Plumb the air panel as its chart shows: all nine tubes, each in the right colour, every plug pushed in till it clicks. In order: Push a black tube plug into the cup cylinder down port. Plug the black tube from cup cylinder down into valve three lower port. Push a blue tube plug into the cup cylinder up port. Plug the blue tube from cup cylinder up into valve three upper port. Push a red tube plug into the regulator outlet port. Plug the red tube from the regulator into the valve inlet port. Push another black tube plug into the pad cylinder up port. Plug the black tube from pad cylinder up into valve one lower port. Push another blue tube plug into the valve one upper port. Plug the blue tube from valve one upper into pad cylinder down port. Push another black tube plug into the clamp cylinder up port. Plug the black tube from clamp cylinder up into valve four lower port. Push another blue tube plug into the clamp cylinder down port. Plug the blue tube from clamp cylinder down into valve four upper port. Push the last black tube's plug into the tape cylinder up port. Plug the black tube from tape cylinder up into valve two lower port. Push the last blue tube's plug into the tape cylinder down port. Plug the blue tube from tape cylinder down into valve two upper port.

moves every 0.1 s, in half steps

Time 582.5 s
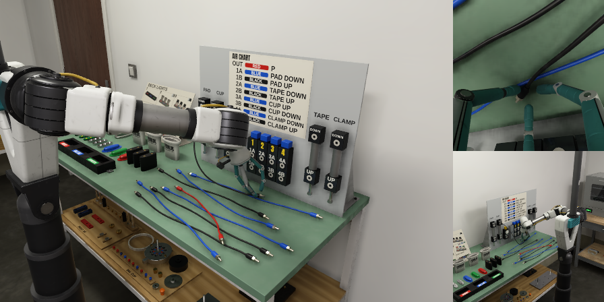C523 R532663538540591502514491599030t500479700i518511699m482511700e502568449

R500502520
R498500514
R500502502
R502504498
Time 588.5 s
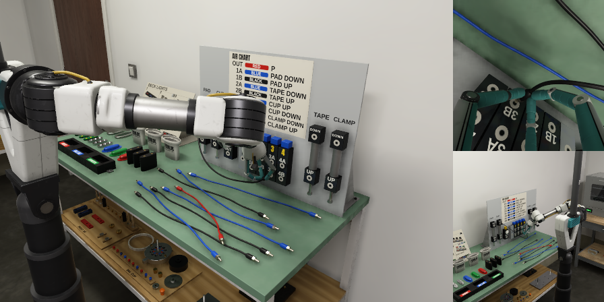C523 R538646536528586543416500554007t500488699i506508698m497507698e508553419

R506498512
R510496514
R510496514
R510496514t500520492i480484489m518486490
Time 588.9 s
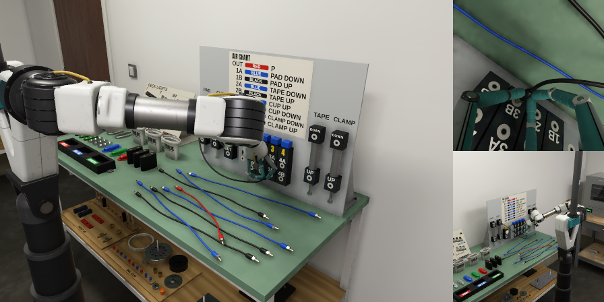C523 R539646538528586543416500554007t500488699i506508698m498507697e508554421

R508496512t500523492i476482487m520484489
Rt500525490i474480485m523482487
Ri473479485
hold
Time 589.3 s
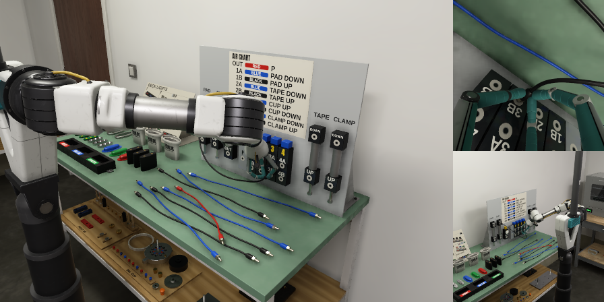C523 R540646539528586543416500554007t500489698i507508698m498507697e508554422

Rt500524491i474480485
hold
R500498504t500512496i486489494m511490494
R498498502t500500499i500500501m500499500
R496498500t500499500i501500500m499500500
Rt500499500i501500499m498501500
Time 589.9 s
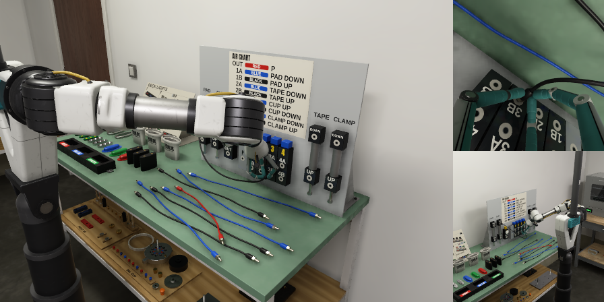C523 R540646539529585543416500554009t500487698i508509699m498507698e508554422

R496498498t500499500i501500499m498501500
Rt500498500i502501500m498502500
R494498496494502504500t500491501i508503501m489504501
R490498496486508510500t500491501i509502501m488503501
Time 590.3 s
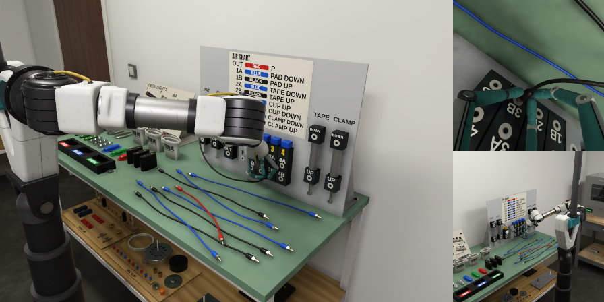C523 R540646539528586543416500554017t500483699i511511699m493510698e508554422

R488496496478514516500t500495501i507500501m489501502
R486498498474518520500t500501500i503499500m495500501
R484496498472520520500m497500501
R484498496472520520500t500501500
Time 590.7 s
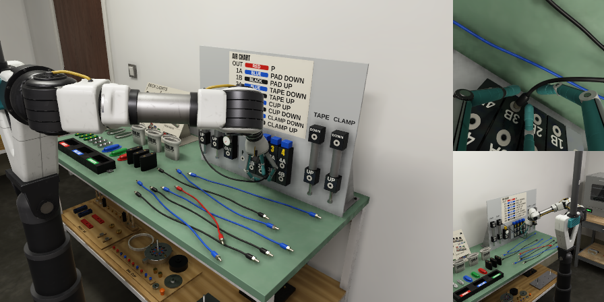C523 R538647538522593529421500562029t500479699i518511699m483511700e508550430

R486496496476516518500t500504500i496497500m504497500e493484556
R490498496e494488534
R494498494t500504500m505497500
R498496496t500504500i496498500m504497500
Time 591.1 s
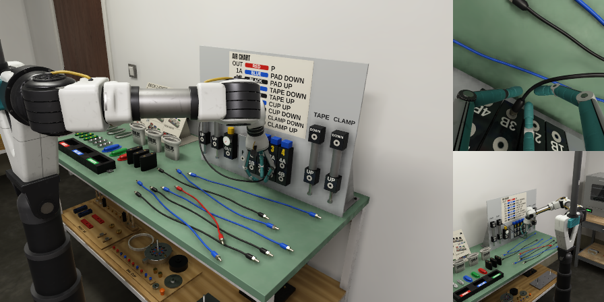C523 R536647536516597518426500567020t500483699i514508699m486508700e507548437

R500498496t500504500i496498500m504497500
R502498500t500504500i496498500m504497500
Rt500504500i496497500m504497500
Rt500504500i496497500m505497500
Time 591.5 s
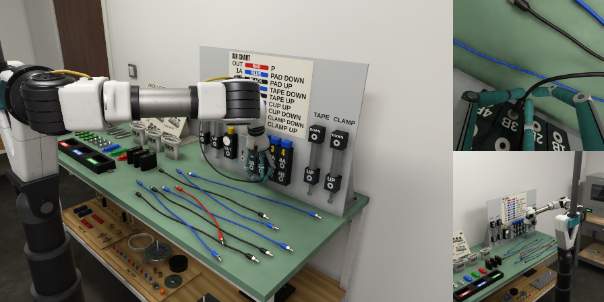C523 R537647536516597518426500567011t500488699i511506700m491506700e507548437

Rt500505500i495497500m505497500
Rt500505500i494497500m505496500
R500496502t500506499i494496499m505495499
R500492504t500502499i493495498m506495498
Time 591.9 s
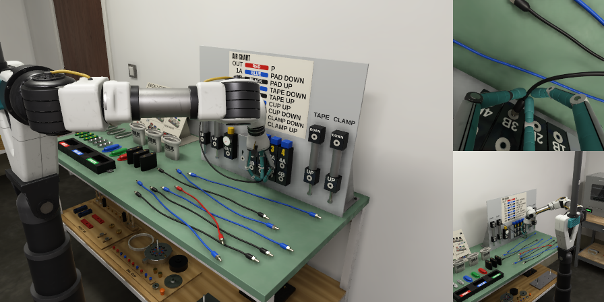C523 R537647536516597518426500567007t500489701i508506701m494505701e507548437

R504492506i493494498m507494498
R506492510
R508494512i493495499
R510494514t500503499
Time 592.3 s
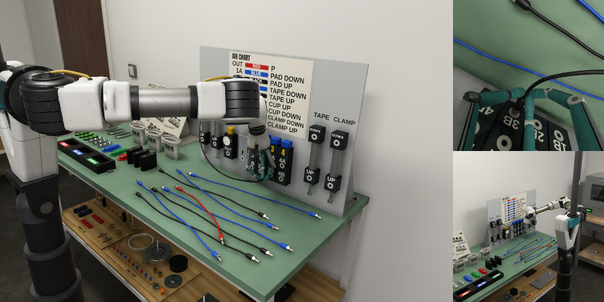C523 R537647537516597518426500567003t500487700i506504701m498503701e507548438

R510494514t500511496i487492494m511491494
R512492516t500527489i468482481m529481483
R512492514t500540480i451473466m543472468
R510492516t500542478i448471462m546470464
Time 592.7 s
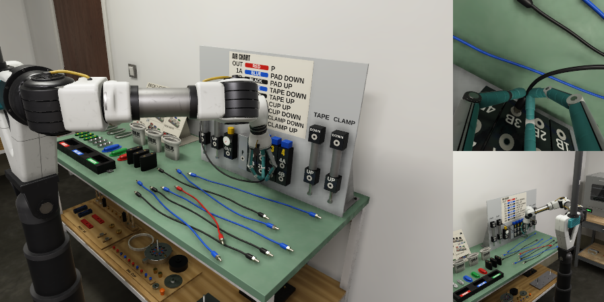C523 R538647537516597517426500567001t500489700i506502701m500503699e507548440

R512492518
R514492522m545470466
R510494518i448472463
R502494508m544471467
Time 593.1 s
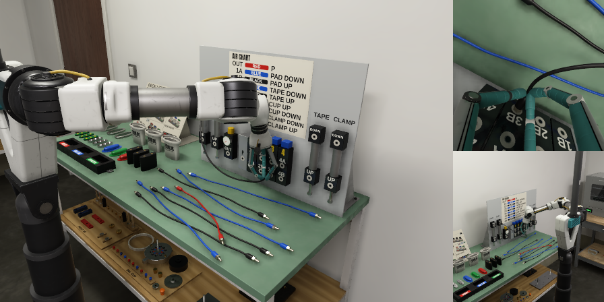C523 R539647538515597517426500567001t500489699i507502701m502502698e506548441

R498494502
R496496498
R494496496
hold
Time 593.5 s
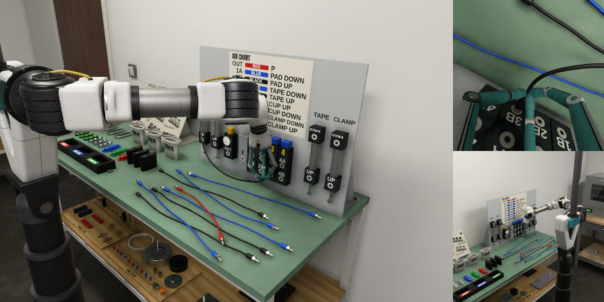C523 R539646538516597517426500567001t500489699i507502701m502502698e507548440

hold
hold
Ri449472464m543472468
Rt500531486i461479475m531479479
Rt500511496i486494491m506494495
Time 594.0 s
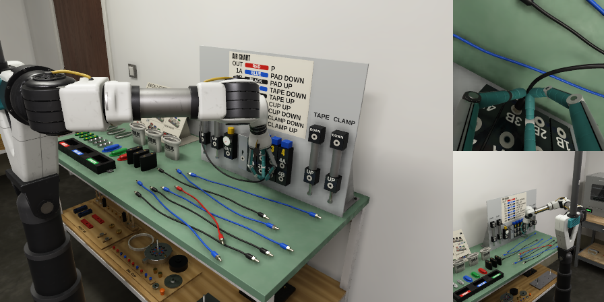C523 R539646538516597518426500567001t500489699i507502701m502502698e507548439

Rt500496500i505505498m487505501
Rt500494500i508506498m483506502
Rt500494501i509505500m482506503
Ri506503501m486504503
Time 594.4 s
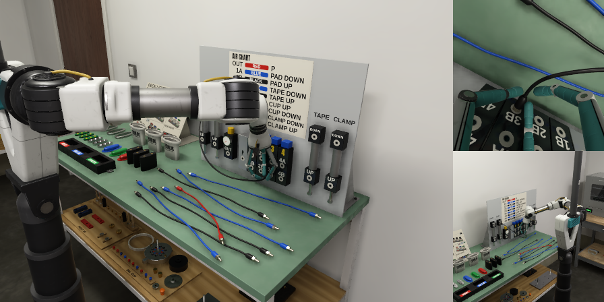C523 R539646538516597518426500567022t500483700i515509699m485509699e507548439

Rt500500501i501500500m495501501
R496494498t500497500i502501500m495502500
R490478490t500496500i503502500m495502500
R478458478
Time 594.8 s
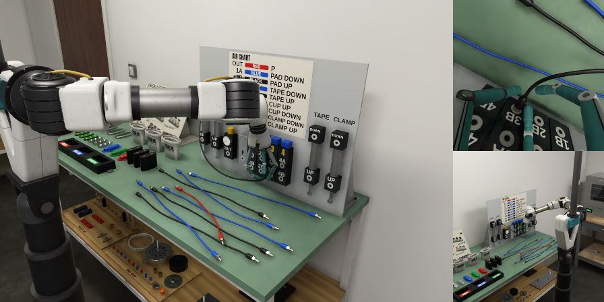C523 R538645537516597518426500567030t500479700i518510700m479511700e507548438

R459436459502492500500
R443424439502484502500m502500500e509462412
R431420425504470502500e504460392
R423424421506462504500m503499500e500466384
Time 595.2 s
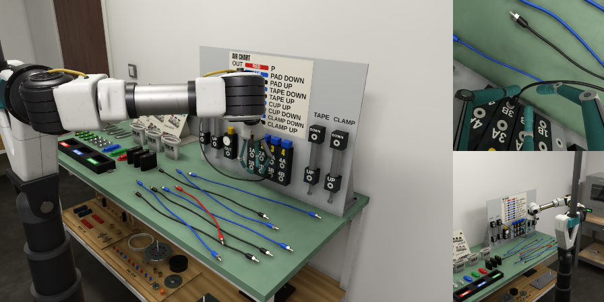C523 R531634529515597521421499561031t500479700i518511700m480512700e508542425

R411438427506456504500e496480390
R399450441506452506500e493486406
R388474470506452506500
R382500496506452506500
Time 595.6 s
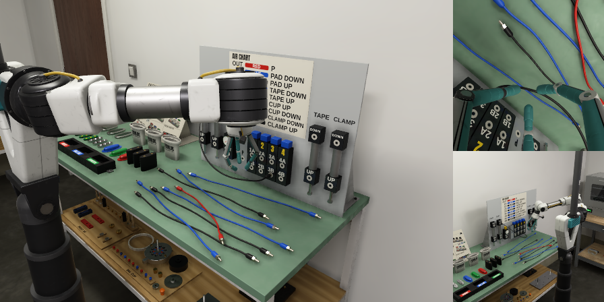C523 R515626519507596528408495538030t500479700i518511700m481511700e508539409

R380520522506452506500
R382534536508452504500
R385540544508452504500
R387542546508452504500e505518546
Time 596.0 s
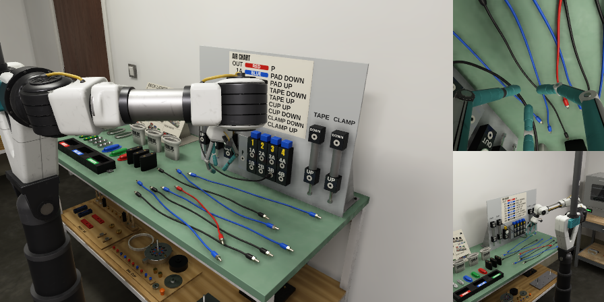C523 R493631525495594532401492508030t500479700i518511700m481511700e508542412

R387542546508452504500
R387542546508452504500
R387542546508452506500
R387542546510452506500
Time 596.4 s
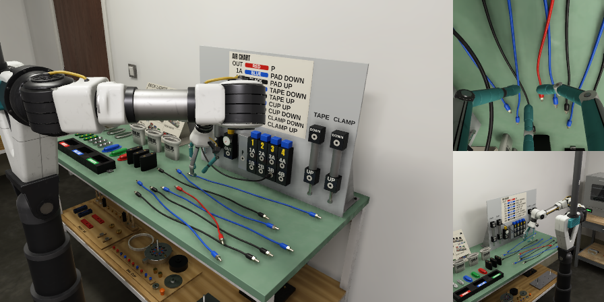C523 R474638533483593533403490480030t500479700i518511700m481511700e509545422

R387542548510452504500
R387542548510452504500e493530572
R389542552508452504500e489524582
R399542557508452504500
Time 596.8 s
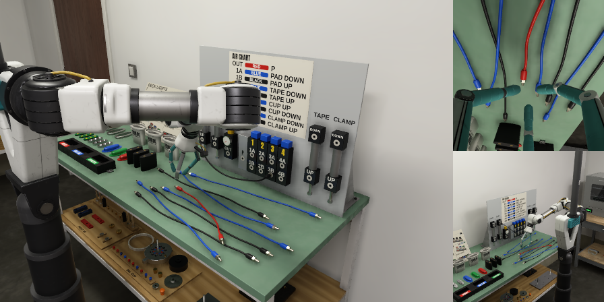C523 R455646541472591531412489453030t500479700i518511700m481511700e507550435

R429540577508454504500
R469534596508454504500
R520524608508454504500
R558514607508454504500
